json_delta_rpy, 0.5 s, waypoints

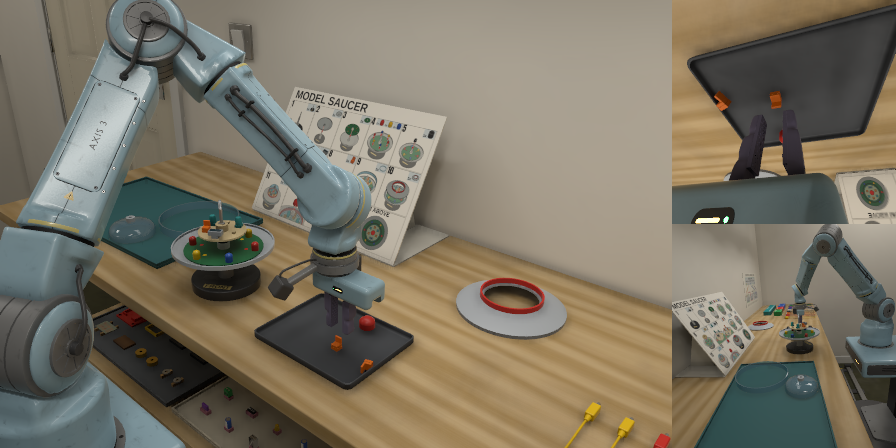R 436 -137 50, 1 1 -100, -2 100 1, 20. Base. Camera -133 -666 552, 67 62 -41, 68 -74 0

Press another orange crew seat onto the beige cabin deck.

{"arm": {"position": {"x": -1.2, "y": -1.6, "z": -29.3}, "rotation": {"roll": 0.2, "pitch": 0.2, "yaw": -0.6}}, "base": {"forward": 0.0, "left": 0.7, "turn_left": 0.0}}
